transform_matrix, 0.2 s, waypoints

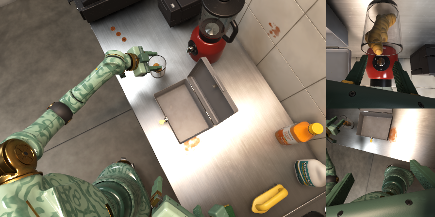R 386 -26 448, 21 38 -90, 43 -87 -26, 110. L 559 452 122, 77 -3 -63, 16 98 15, 50. Camera 388 53 1042, 11 21 -97, 89 -46 0
right matrix: 0.879 0.427 0.213 0.386 0.328 -0.865 0.379 -0.026 0.346 -0.264 -0.900 0.448; gripper: 0.110
left matrix: -0.613 0.161 0.774 0.559 0.215 0.976 -0.034 0.452 -0.761 0.146 -0.633 0.122; gripper: 0.050

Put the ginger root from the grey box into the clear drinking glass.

right matrix: 0.878 0.427 0.214 0.385 0.328 -0.865 0.380 -0.026 0.347 -0.263 -0.900 0.449
left matrix: -0.608 0.171 0.775 0.531 0.218 0.975 -0.044 0.454 -0.763 0.142 -0.630 0.158
